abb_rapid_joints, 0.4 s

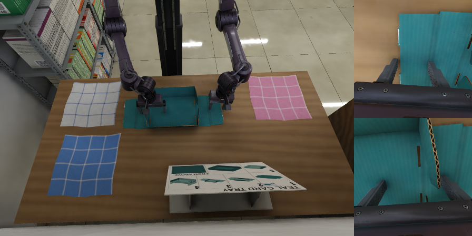R joints 14 5 -18 71 -55 -78 -108, 460 -106 15, 0 0 -100, -2 -100 0, 110. L joints 11 9 2 72 -66 -78 -122, 463 225 21, -1 -5 -100, -6 -100 5, 60. Torso joints 877. Base. Camera 964 12 871, -47 0 -88, 5 100 -2
T_ROB_R: MoveAbsJ [14.4,5.4,-18.2,71.0,-54.8,-78.3,-108.4], vmax, fine, tool0;
T_ROB_R: g_MoveTo 109.8;
T_ROB_L: MoveAbsJ [11.5,8.9,2.4,72.3,-66.2,-77.7,-122.1], vmax, fine, tool0;
T_ROB_L: g_MoveTo 60.4;
Set_torso [876.7];
Set_base [0.0,0.0,0.0];

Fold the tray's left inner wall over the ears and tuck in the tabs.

T_ROB_R: MoveAbsJ [14.7,5.9,-19.3,70.0,-53.7,-77.2,-108.6], vmax, fine, tool0;
T_ROB_R: g_MoveTo 109.9;
T_ROB_L: MoveAbsJ [11.4,9.9,0.5,71.5,-63.9,-75.2,-122.8], vmax, fine, tool0;
Set_base [-0.1,0.0,0.0];
